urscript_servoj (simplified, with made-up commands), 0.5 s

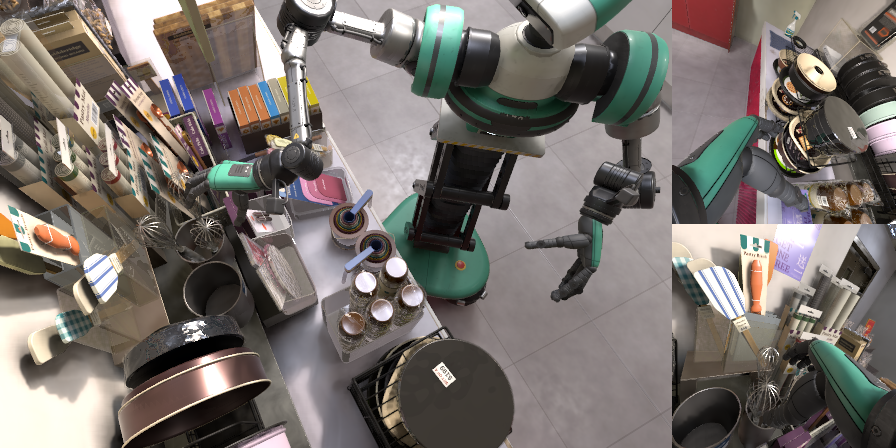R joints -20 115 18 100 50 -89 119, 476 -584 1267, 31 -39 -87, -6 -92 39, 83, tips 15 -2 124, 21 96 125, 4 96 125, -12 97 122, -27 94 107. L joints 21 30 -19 141 24 -90 115, 443 85 1195, 43 -77 -47, -71 -61 35, 96, tips 15 12 123, 21 -106 124, 4 -106 125, -13 -107 122, -28 -104 102. Torso joints 388. Camera 799 -276 2006, -42 -8 -90, -20 98 0
right: servoj([-0.3434, 2.0128, 0.3093, 1.7479, 0.8699, -1.5505, 2.0829])
right: rq_move(33)
right: set_thumb([0.015, -0.002, 0.124])
right: set_index([0.021, 0.096, 0.125])
right: set_middle([0.004, 0.096, 0.125])
right: set_ring([-0.012, 0.097, 0.122])
right: set_little([-0.027, 0.094, 0.107])
left: servoj([0.3677, 0.5212, -0.3379, 2.4568, 0.4251, -1.5766, 2.0090])
left: rq_move(0)
left: set_thumb([0.015, 0.012, 0.123])
left: set_index([0.021, -0.106, 0.124])
left: set_middle([0.004, -0.106, 0.125])
left: set_ring([-0.013, -0.107, 0.122])
left: set_little([-0.028, -0.104, 0.102])
set_torso([0.388])

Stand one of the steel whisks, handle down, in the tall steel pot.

right: servoj([-0.4048, 2.0043, 0.3002, 1.7143, 0.8439, -1.5041, 2.1176])
right: rq_move(34)
right: set_little([-0.028, 0.097, 0.106])
left: servoj([0.3688, 0.5206, -0.3388, 2.4551, 0.4246, -1.5764, 2.0088])
